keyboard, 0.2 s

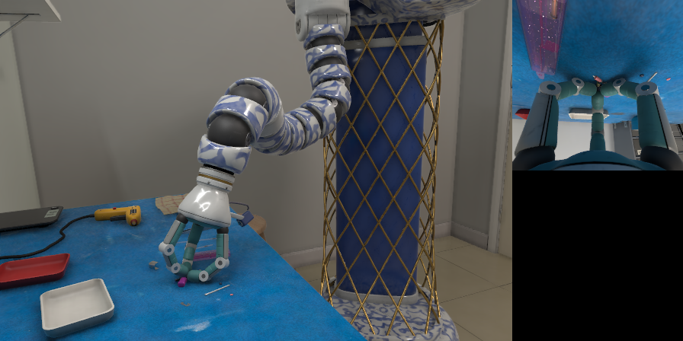R -126 286 561, -33 90 -28, 23 -21 -95, 4, tips 0 -11 133, 10 8 133, -5 3 132. Camera 290, -1 20 98, 100 4 0

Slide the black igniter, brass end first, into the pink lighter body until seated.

> r6 x4
